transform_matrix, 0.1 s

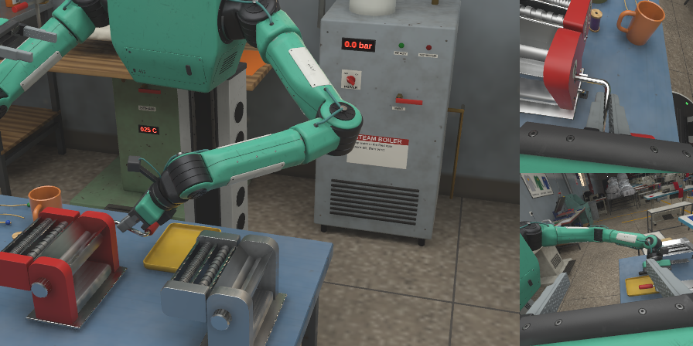R 529 -73 409, -23 96 -17, 97 23 -6, 110. L 639 185 87, 4 -74 -67, -99 -12 8, 8. Camera 1746 981 872, -82 -36 -45, -40 92 0
right matrix: 0.015 0.972 -0.234 0.529 0.180 0.228 0.957 -0.073 0.984 -0.056 -0.172 0.409; gripper: 0.110
left matrix: 0.137 -0.990 0.038 0.639 -0.660 -0.119 -0.742 0.185 0.739 0.076 -0.670 0.087; gripper: 0.008

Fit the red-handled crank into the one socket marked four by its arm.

right matrix: 0.014 0.972 -0.234 0.529 0.179 0.228 0.957 -0.072 0.984 -0.055 -0.171 0.409
left matrix: 0.137 -0.990 0.037 0.643 -0.661 -0.119 -0.741 0.186 0.738 0.077 -0.671 0.087; gripper: 0.000
